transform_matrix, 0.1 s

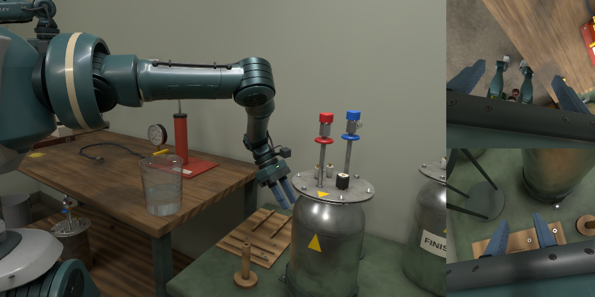R 199 -686 831, -43 -40 -81, -70 71 2, 40. L 484 27 1175, 0 0 -100, 0 -100 0, 110. Base. Camera -553 -408 1231, 95 -11 -29, -11 -99 0
right matrix: -0.567 -0.704 -0.428 0.199 -0.576 0.710 -0.404 -0.686 0.588 0.017 -0.808 0.831; gripper: 0.040
left matrix: 1.000 0.000 0.000 0.484 0.000 -1.000 0.000 0.027 0.000 0.000 -1.000 1.175; gripper: 0.110
base: 0.000 0.000 0.000

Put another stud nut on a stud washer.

right matrix: -0.474 -0.806 -0.354 0.213 -0.664 0.591 -0.458 -0.671 0.579 0.018 -0.815 0.780
